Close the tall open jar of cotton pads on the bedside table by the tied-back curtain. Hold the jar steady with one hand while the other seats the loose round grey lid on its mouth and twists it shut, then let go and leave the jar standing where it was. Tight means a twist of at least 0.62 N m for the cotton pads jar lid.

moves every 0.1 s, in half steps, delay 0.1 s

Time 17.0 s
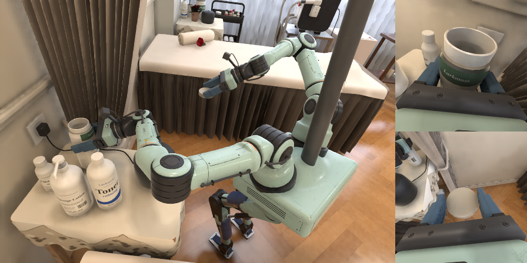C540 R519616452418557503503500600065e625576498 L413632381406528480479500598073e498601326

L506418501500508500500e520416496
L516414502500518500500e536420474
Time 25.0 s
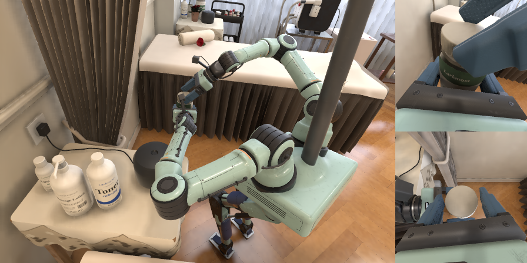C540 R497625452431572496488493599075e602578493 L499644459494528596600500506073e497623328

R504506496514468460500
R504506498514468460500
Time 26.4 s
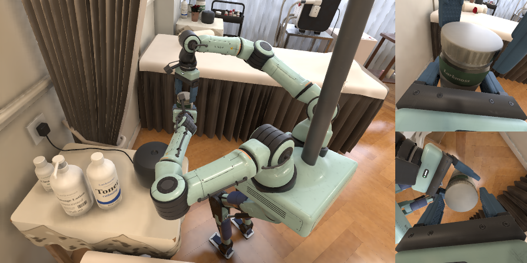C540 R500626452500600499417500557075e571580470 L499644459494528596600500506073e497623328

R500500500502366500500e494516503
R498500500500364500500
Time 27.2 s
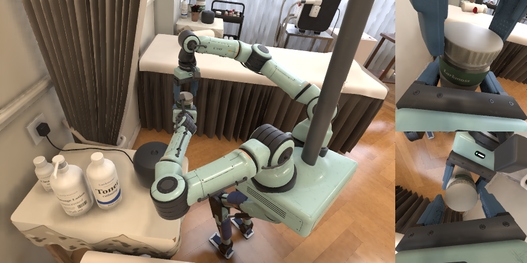C540 R500626452500600500423500437075e571584471 L499644459494528596600500506073e497623328

hold
hold
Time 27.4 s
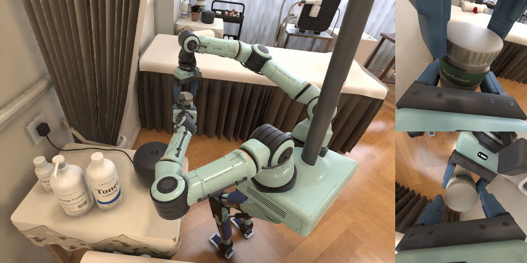C540 R500626452500600500423500436075e571584471 L499644459494528596600500506073e497623328

R500500500500500498460
R500500500500500498460
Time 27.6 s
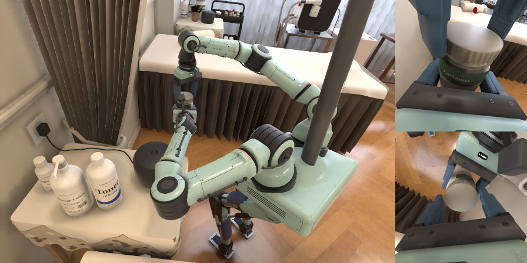C540 R500626452500600500423500436065e570584471 L499644459494528596600500506073e497623328

R500500500500500500490
R500500500500500500490
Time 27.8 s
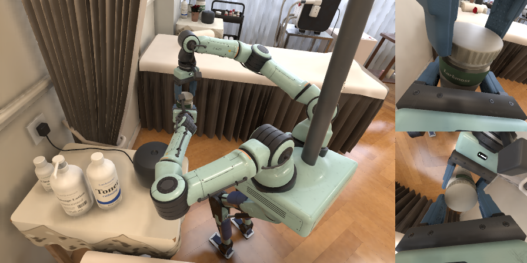C540 R500626452500600500423500436065e570584470 L499644459494528596600500506073e497623328

R500500500500502500490
R500500500500522500500
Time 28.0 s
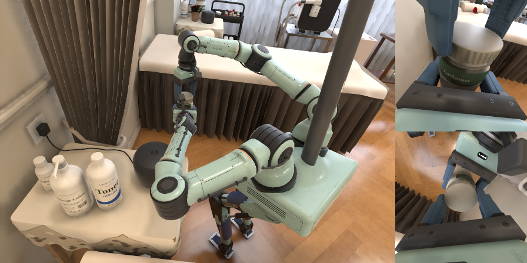C540 R500626452500600500423500436065e570584471 L499644459494528596600500506073e497623328

R500500500500550500500
R500502500500584500500
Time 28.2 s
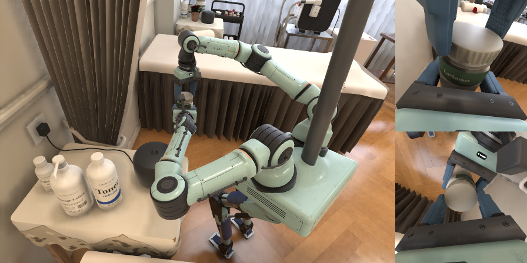C540 R500626452500600500418500443065e571583471 L499644459494528596600500506073e497622328

R500502500500610500500
R500500500500628500500
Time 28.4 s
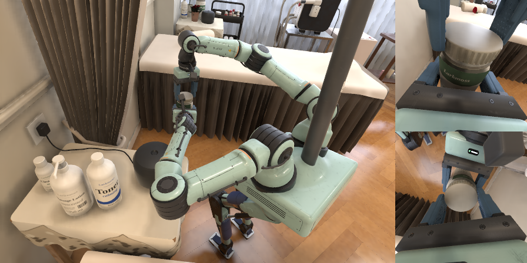C540 R500626452500600500405500468065e571583470 L499644459494528596600500506073e497622328

R500500500500636500500e502494498
R500500500500638500500
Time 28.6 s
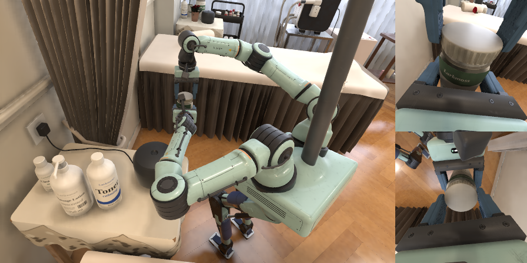C540 R500626452500600500400500504065e571582470 L499644459494528596600500506073e497622328

R500500500500638500500
R500500500500638500500
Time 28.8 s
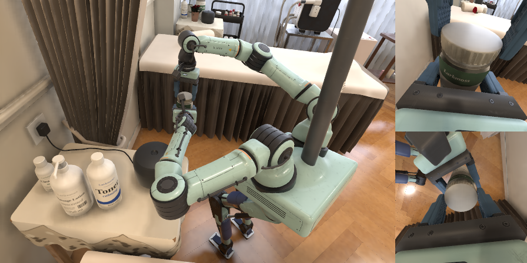C540 R500626452500600500409500541065e571582470 L499644459494528596600501506073e497622328

R500500500500638500500
R500502500500638500500
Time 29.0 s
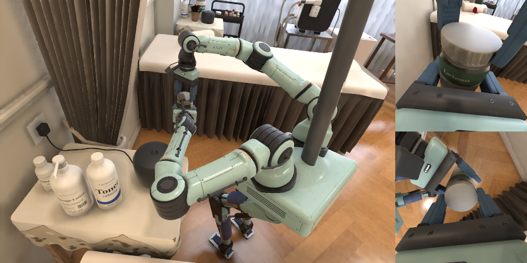C540 R500626452500600500431500572065e571580470 L499644459494528596600501506073e497622328

R500502500502638500500
R500502500502638500500
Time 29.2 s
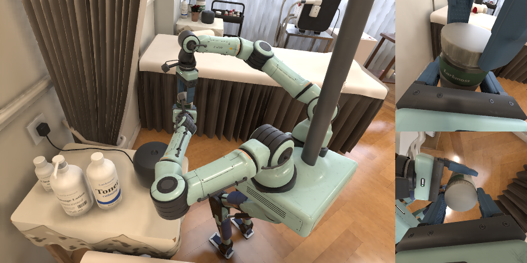C540 R500627452500600499463500593065e572579469 L499644459494528596600501506073e497623328

R500502500502638500500e502490498
R500502500502638500500
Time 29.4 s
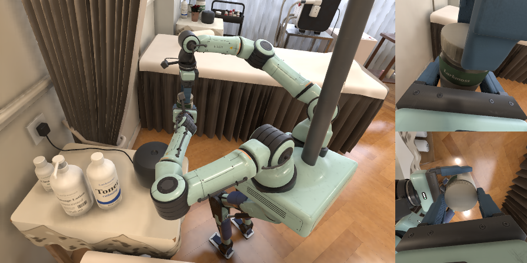C540 R500626452500600500500500600065e572578469 L499643459494528596600501506073e498623328

R498502500502640500500
R498502500502640500500
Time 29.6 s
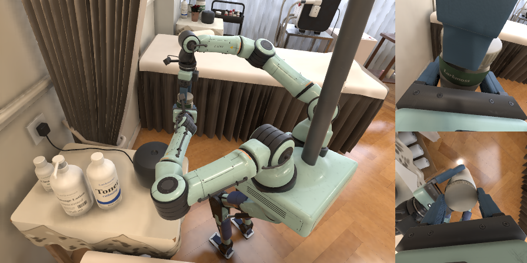C540 R500626452500600500538500593065e572577469 L499643459494527596600501506073e498623328

R498502500502638500500
R498502500502638500500
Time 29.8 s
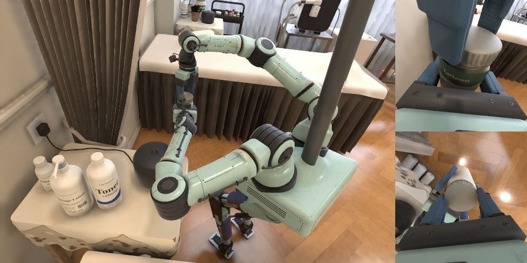C540 R500627452500600500570501571065e572576468 L499643459494527596600500506073e498623328

R498502500500638500500
R498502500500638500500
